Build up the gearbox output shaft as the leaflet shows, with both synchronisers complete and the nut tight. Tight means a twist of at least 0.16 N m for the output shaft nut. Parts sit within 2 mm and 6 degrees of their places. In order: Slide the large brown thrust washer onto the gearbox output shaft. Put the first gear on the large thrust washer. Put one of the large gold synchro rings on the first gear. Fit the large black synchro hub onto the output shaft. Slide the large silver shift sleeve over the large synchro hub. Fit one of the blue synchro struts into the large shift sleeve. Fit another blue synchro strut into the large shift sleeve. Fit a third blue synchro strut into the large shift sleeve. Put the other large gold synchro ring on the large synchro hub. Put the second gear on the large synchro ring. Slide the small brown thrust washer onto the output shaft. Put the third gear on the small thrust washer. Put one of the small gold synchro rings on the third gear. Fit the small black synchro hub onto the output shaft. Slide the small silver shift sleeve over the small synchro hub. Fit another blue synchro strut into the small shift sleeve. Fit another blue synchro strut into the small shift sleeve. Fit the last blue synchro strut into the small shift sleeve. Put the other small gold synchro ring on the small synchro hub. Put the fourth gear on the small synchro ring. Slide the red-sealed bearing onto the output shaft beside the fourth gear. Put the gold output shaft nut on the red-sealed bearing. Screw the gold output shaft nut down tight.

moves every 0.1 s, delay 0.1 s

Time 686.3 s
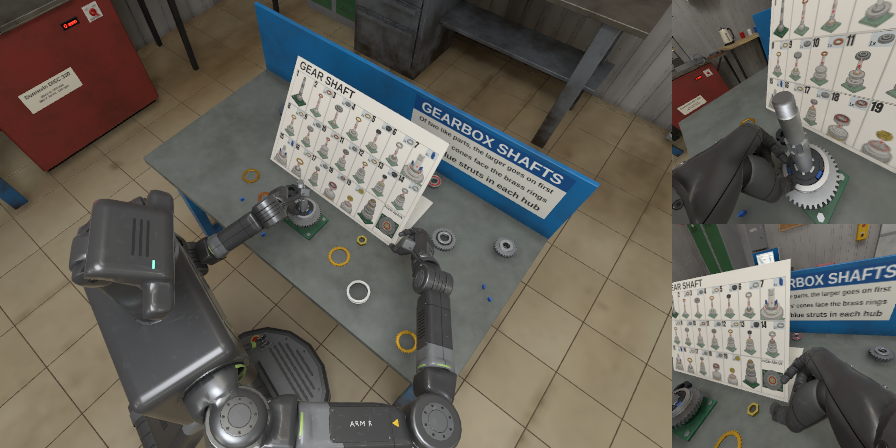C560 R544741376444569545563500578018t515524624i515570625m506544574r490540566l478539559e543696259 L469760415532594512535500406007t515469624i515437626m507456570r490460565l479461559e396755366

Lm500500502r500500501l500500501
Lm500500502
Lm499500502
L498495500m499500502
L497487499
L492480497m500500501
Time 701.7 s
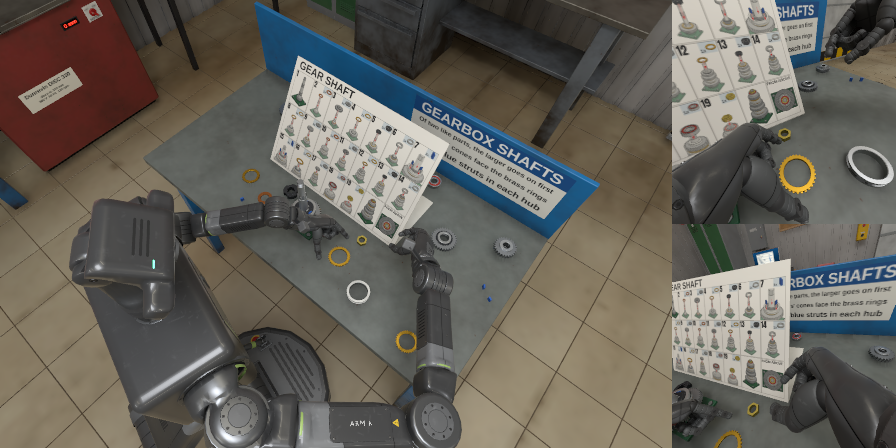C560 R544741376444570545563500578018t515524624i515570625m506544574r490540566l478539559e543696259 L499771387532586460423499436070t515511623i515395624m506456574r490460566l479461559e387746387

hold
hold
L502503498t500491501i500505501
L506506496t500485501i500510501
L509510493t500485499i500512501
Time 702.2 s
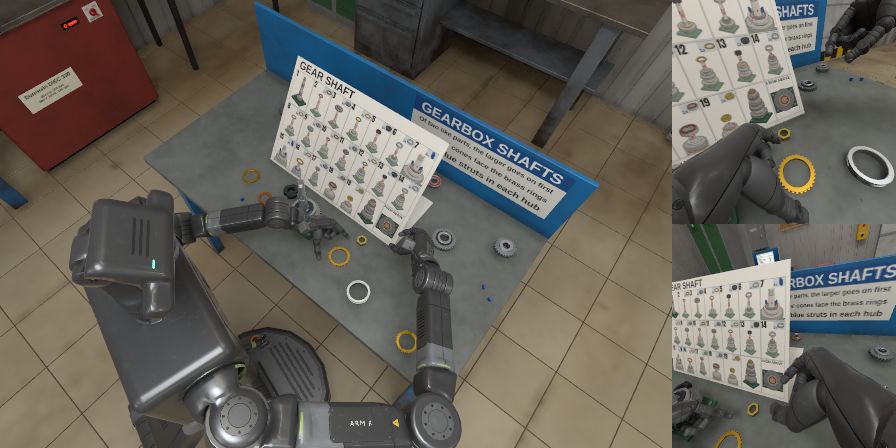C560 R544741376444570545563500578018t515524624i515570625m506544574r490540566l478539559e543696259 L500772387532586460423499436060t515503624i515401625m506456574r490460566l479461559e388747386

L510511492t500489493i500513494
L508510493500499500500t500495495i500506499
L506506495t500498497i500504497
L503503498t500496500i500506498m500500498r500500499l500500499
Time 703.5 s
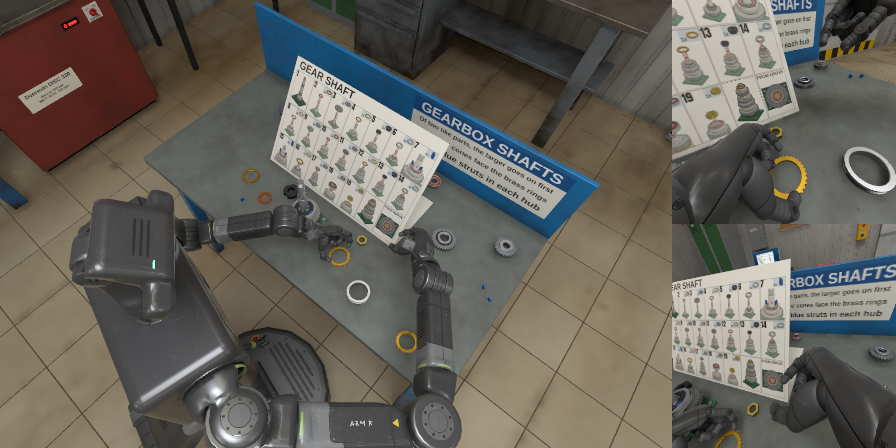C560 R544741376444569545563500578018t515524624i515570625m506544574r490540566l478539559e543696259 L504778384533586460424499435042t515492617i515415618m506456574r490460566l479461560e391749383

L499509499
L499507500
L500505500t500498497i500502496
L500503500t501491489i501508489
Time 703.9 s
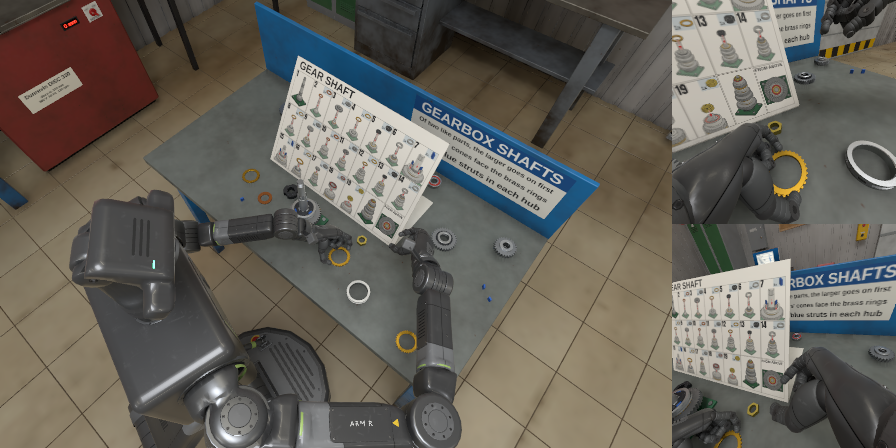C560 R544741376444569545563500578018t515524624i515570625m506544574r490540566l478539559e543696259 L504782384533586460424499435041t515492617i515415618m506456574r490460566l479461560e391749382

L499502500t501488489i500501499
L499501500t499498500i500502501r500500499
Lt498498505i501511502m500500498r500500498l500500498
Li501514499m500500497r500500497l501500497
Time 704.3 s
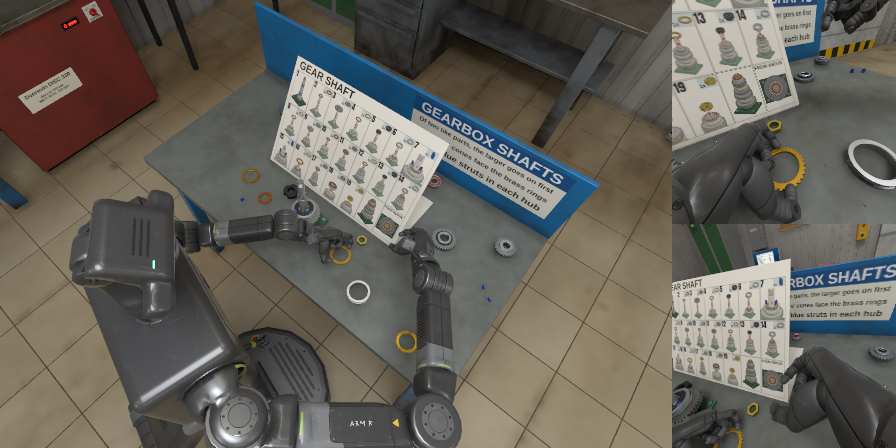C560 R544741376444570545563500578018t515524624i515570625m506544574r490540566l478539559e543696259 L504782384533586460424499435037t516487611i515414615m506456574r490460566l479461560e390749382

Lt500493500i501512497m500500497r500500497
Lt501490498m500500497r500500497l501499497
Lt500488497i501510497m500500497r500500497
Lm500500497r500500497l500500498
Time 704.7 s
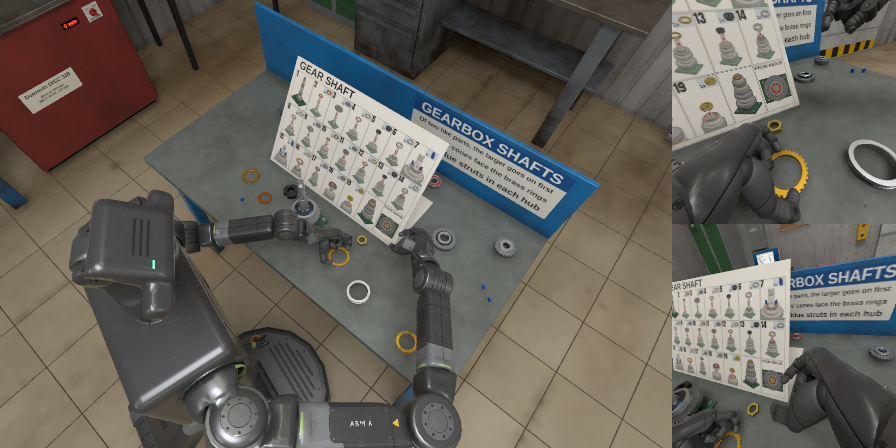C560 R544741376444569545563500578018t515524624i515570625m506544574r490540566l478539559e543696259 L504782384533586460424499435038t516490614i515418614m506456570r490460562l479460556e391749382

L499499500i501511498m500500497r500500497l500500498
L499497500
L499493500m500500497r500499497l500499498
L500487500
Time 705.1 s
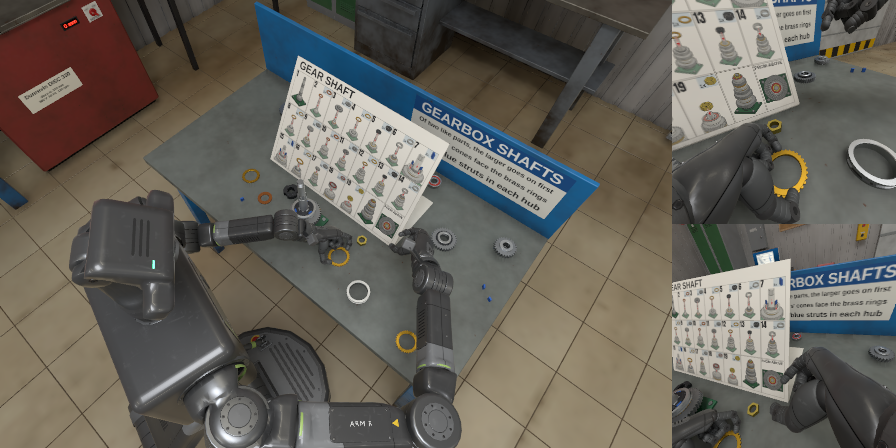C560 R544741376444569545563500578018t515524624i515570625m506544574r490540566l478539559e543696259 L504782384533586460424499435038t515490614i515417614m506456567r490460559l479460554e390749382

L499479501m500500497l500499498
L497470503
L493460507m500499498r499499499
L491451510
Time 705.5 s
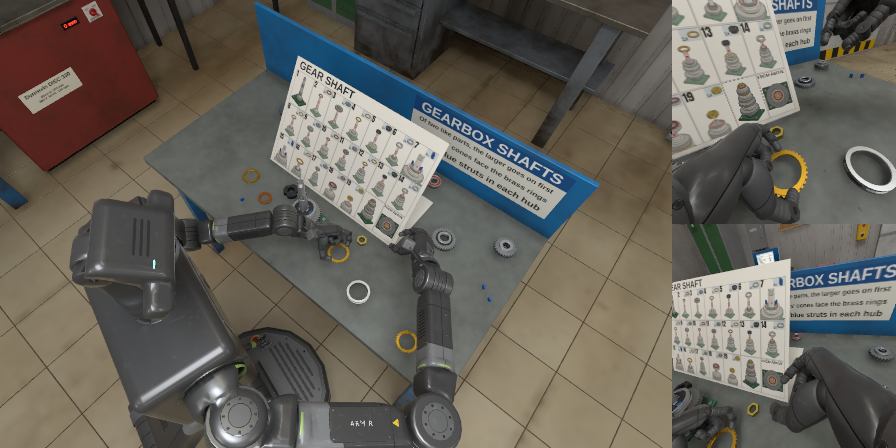C560 R544741376444569545563500578018t515524624i515570625m506544574r490540566l478539559e543696259 L503773385533586460424499435038t515490614i515417614m506456564r490459557l478459552e391748385

L489444513
L488440514r500498499l500499499
L488438514
L488438514
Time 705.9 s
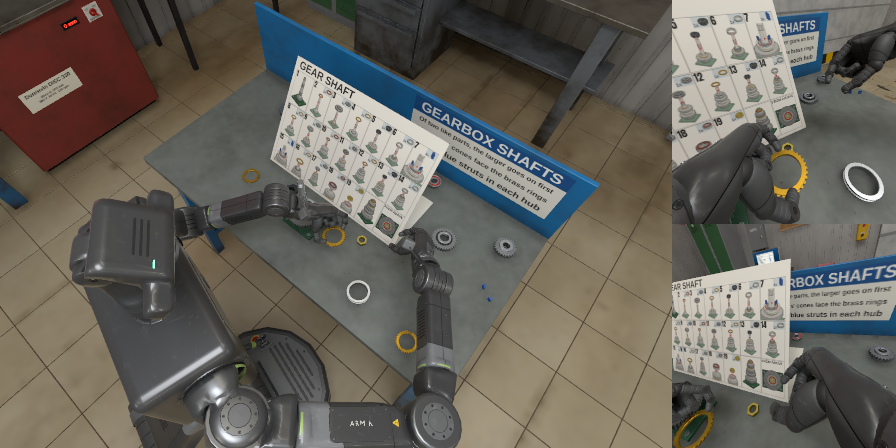C560 R544741376444569545563500578018t515524624i515570625m506544574r490540566l478539559e543696259 L499751390533586460424499435038t515490614i515417614m506455563r490458556l478458551e393742395

L487440515
L485442517
L480450523
L474462531
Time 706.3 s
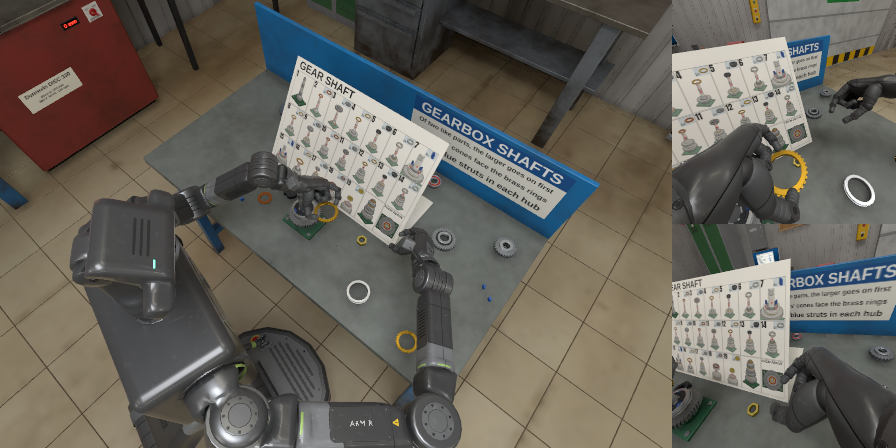C560 R544741376444569545563500578018t515524624i515570625m506544574r490540566l478539559e543696259 L493727397533586460424499435038t515490614i515417614m506455563r490457556l478458551e396733406

L469477537
L467489539
L471500535
L478508527
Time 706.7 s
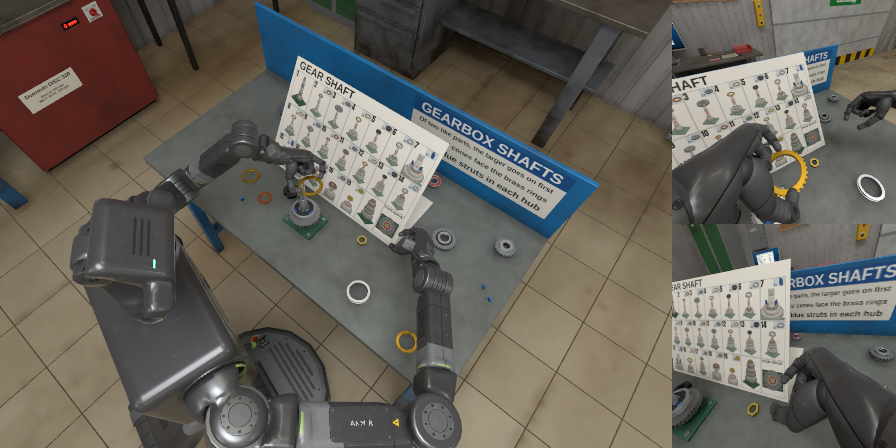C560 R544741376444570545563500578018t515524624i515570625m506544574r490540566l478539559e543696259 L481720411533586460424499435038t515490614i515417614m506455563r490457556l478458551e384728409

L486513517
L493514507501500500500
L498511501
hold
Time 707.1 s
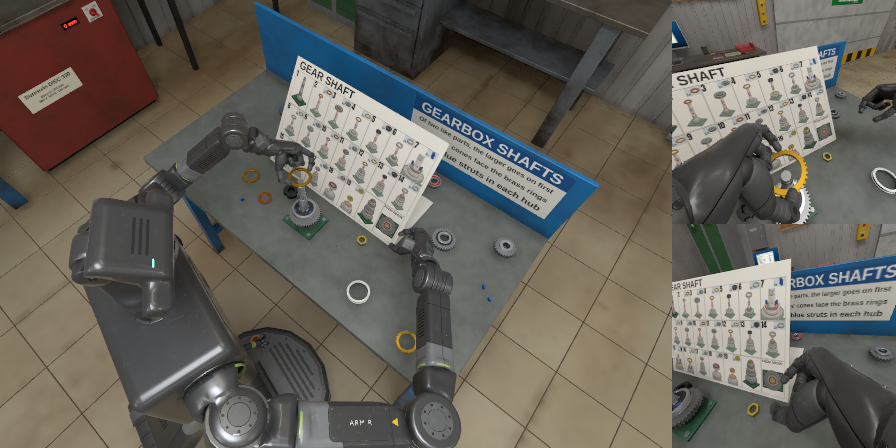C560 R544741377444570545563500578018t515524624i515570625m506544574r490540566l478539559e543696259 L476725418533586460424499435038t515490614i515417614m506455563r490457556l478458551e378729407

hold
L500499499
hold
hold
L499501498
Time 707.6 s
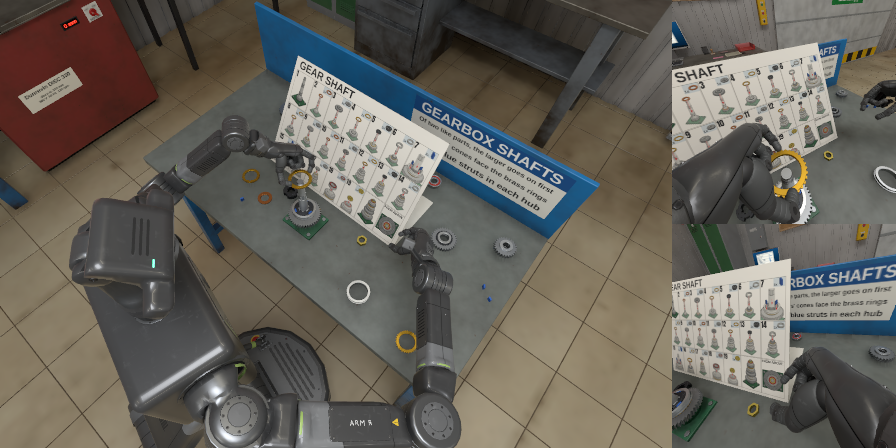C560 R544741377444570545563500578018t515524624i515570625m506544574r490540566l478539559e543696259 L476726418533586460424499435038t515490614i515417614m506455563r490457556l478458551e378729406

L499505497
L499512497
L499520498
L499530499
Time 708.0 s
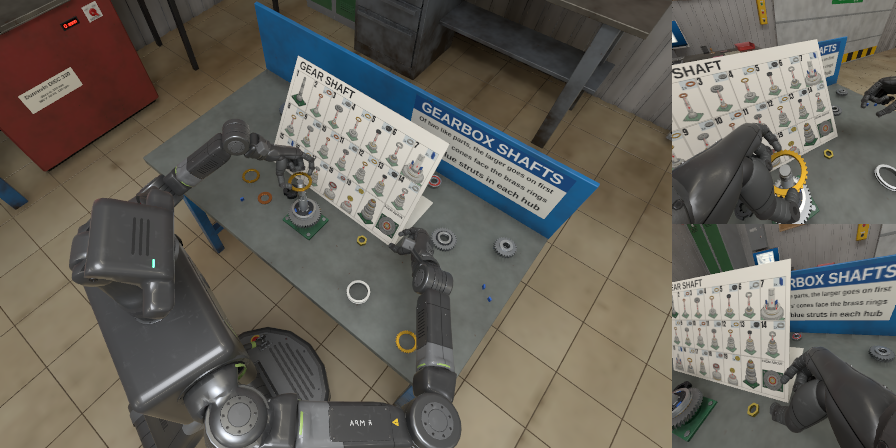C560 R544741377444570545563500578018t515524624i515570625m506544574r490540566l478539559e543696259 L476731417533586460424499435038t515490614i515417614m506455563r490457556l478458551e376731404

L500538499
L500545499
L499548499
L499543499e494514479
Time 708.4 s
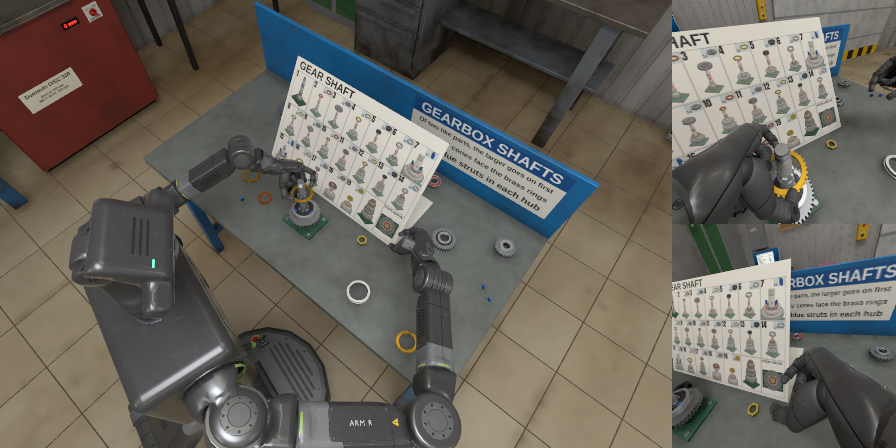C560 R544741376444570545563500578018t515524624i515570625m506544574r490540566l478539559e543696259 L476748417533586460424499435038t515490614i515417614m506455563r490457556l478458551e372736396

L499535499
L500524499
L500516499
L500511499
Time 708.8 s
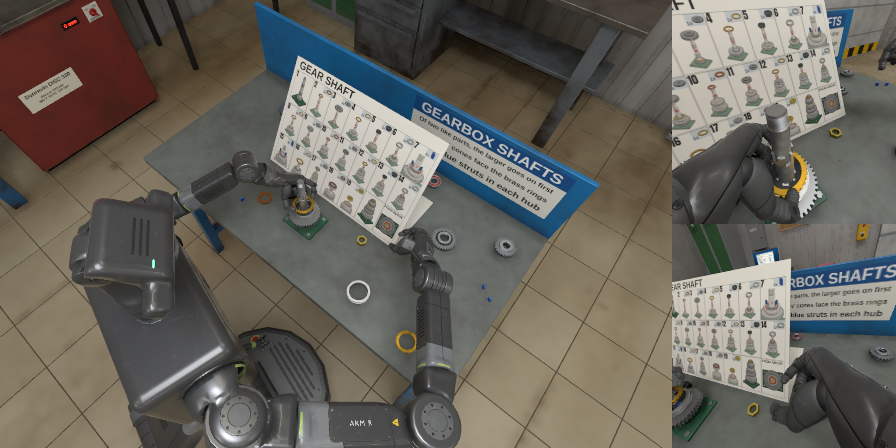C560 R544741376444570545563500578018t515524624i515570625m506544574r490540566l478539559e543696259 L476760417533586460424499435038t515490614i515417614m506455563r490457556l478458551e372740391

L499507499t500491499i501509499
L500503499t500497500i500503500
Lt500501501i500500501
Lt500502502i500498502
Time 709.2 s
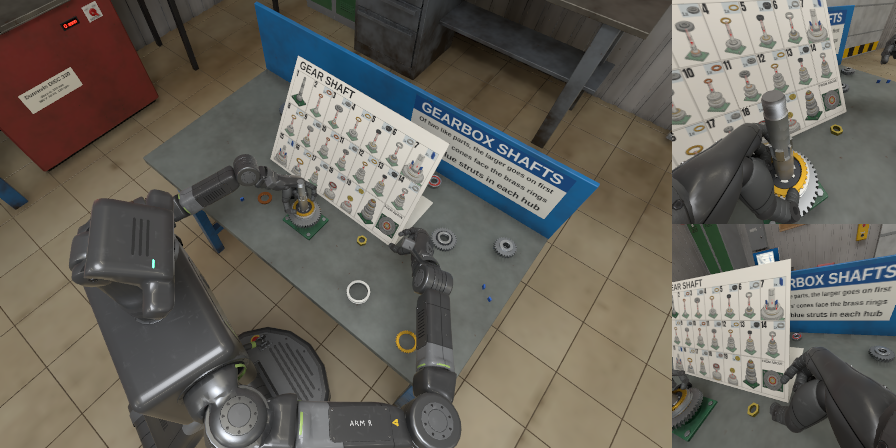C560 R544741376444570545563500578018t515524624i515570625m506544574r490540566l478539559e543696259 L476762417533586460424499435039t516490615i515417615m506455563r490457556l478458551e371740390

Lt500502504i500497504
Lt500501503
Lt500501502
Lt499500501
Lt499500501
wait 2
R496493496 L498494501i500501501
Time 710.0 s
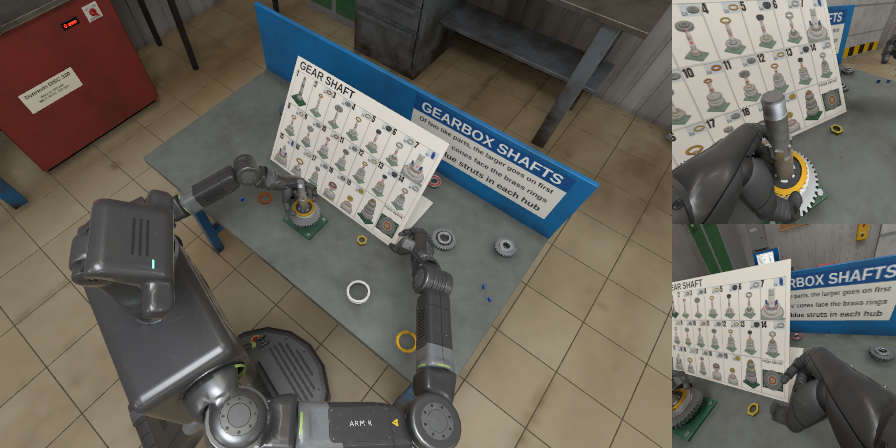C560 R544741376444570545563500578018t515524624i515570625m506544574r490540566l478539559e543696259 L476762417533586460424499435044t516493618i515414618m506455563r490457556l478458551e371740390

R491486493e503486491 L495488505t499499500
R485478488 L489487513i500501500
R479471485 L483491519t500499499m500501505r500502504l500502503
R474465481 L478492525t500500499m500502507l501503505
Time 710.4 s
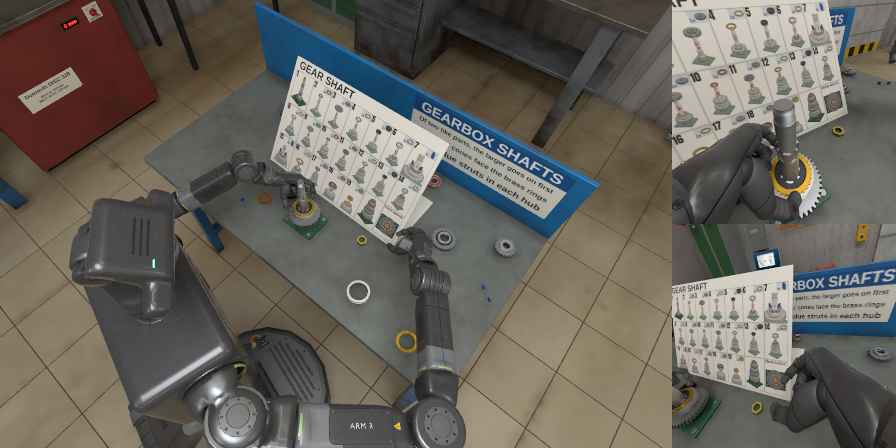C560 R540735373444570545563500577018t515524624i515570625m506544574r490540566l478539559e544690254 L473759421533586461424499435042t515492618i515415619m506455563r490457556l478458551e369737393

R471461480 L477489526m500502507r500502507l501502506
R474464481 L483479520m500500506r500500504
R478469484 L490471512m500499504r500500504l500500504
R484478488 L496466504m500499503l500500502
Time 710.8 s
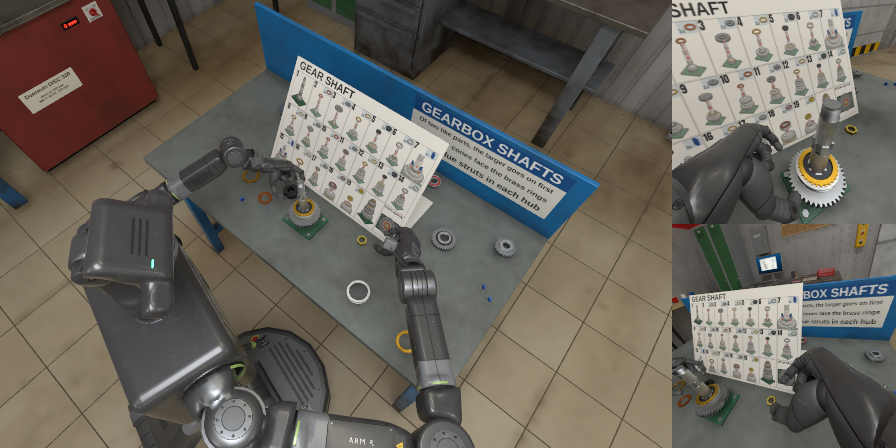C560 R529721366445570546563500577018t515524624i515570625m506544574r490540566l478539559e544682245 L465753430533586460424499435041t515492618i515415618m506457572r490459563l479461557e365732397

R489486492 L499466501r500500502
R495492495 L500472500l501500501
L500482499r500501501
L501490499r500501501
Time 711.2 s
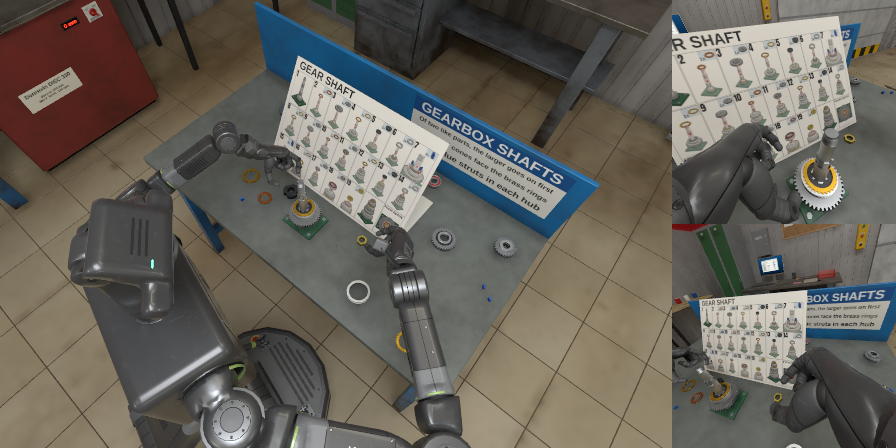C560 R526716363444570545563500577018t515524624i515570625m506544574r490540566l478539559e544681243 L464741431533586461424499435042t515492618i515415618m506456574r490459565l479461559e365728401

hold
hold
hold
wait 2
R501499499
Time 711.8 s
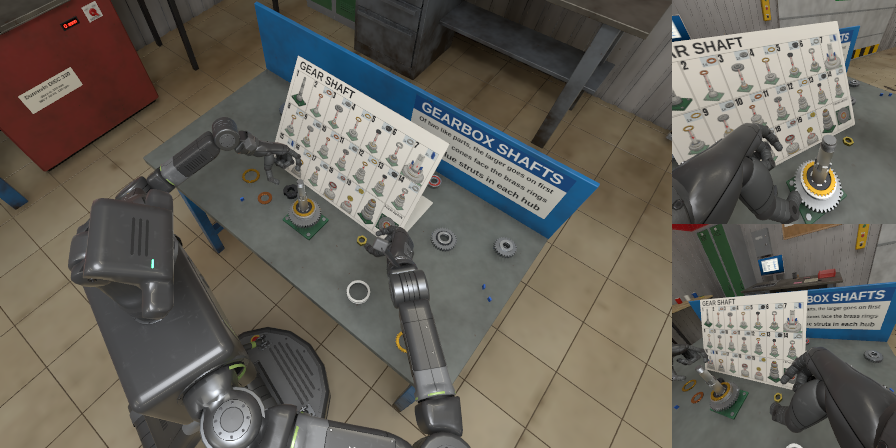C560 R526716363444570545563500578018t515524624i515570625m506544574r490540566l478539559e544681243 L465740431533586461424499435042t515492618i515415618m506456574r490460566l479461560e365727401

hold
hold
hold
B504500505
B515501518
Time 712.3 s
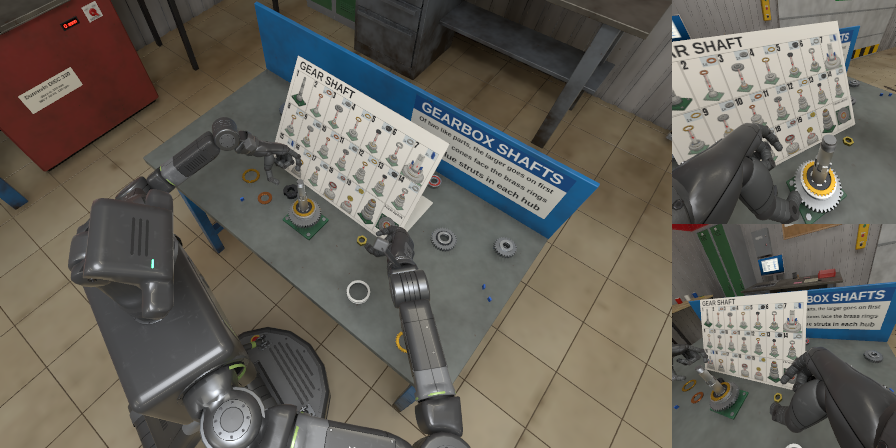C560 R526715363444570545563500578018t515524624i515570625m506544574r490540566l478539559e545681244 L464740431533586461424499435042t515492618i515415618m506456574r490460566l479461560e365727401

B529503535
B542505550
B550507559
L502501503 B551507560
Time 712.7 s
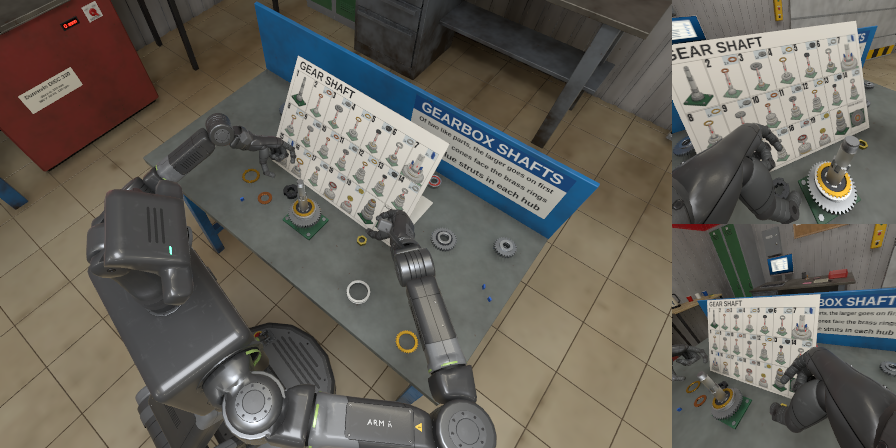C560 R528715382440569539554500584018t515524624i515570625m506544574r490540566l478539559e563681271 L459739442537586465432500427042t515492618i515415618m506456574r490460566l479461560e364727403

B545506553
B534504540
B518502523
hold
